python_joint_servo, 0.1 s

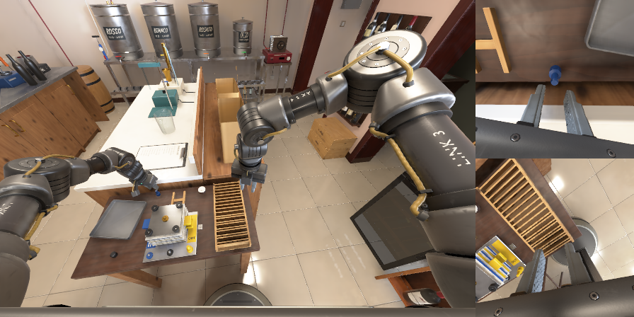R joints 110 2 -119 105 -58 12 26, 465 -37 1121, 0 0 -100, -26 -97 0, 30. L joints 73 40 -111 55 -44 4 -77, 615 457 897, 20 -3 -98, 13 99 0, 28. Torso joints 922. Base. Head 0 46. Camera 131 0 1619, 70 0 -72, 0 -100 0
right.servo_j([1.912, 0.029, -2.078, 1.825, -1.010, 0.214, 0.462])
right.gripper.move(0.030)
left.servo_j([1.267, 0.699, -1.940, 0.963, -0.774, 0.069, -1.335])
left.gripper.move(0.028)
torso.move(0.922)
base.move(0.000, 0.000, 0.000)
head.move(0.001, 0.800)

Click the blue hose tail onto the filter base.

right.servo_j([1.912, 0.028, -2.079, 1.823, -1.010, 0.215, 0.460])
left.servo_j([1.265, 0.698, -1.940, 0.963, -0.774, 0.069, -1.334])
head.move(0.000, 0.800)
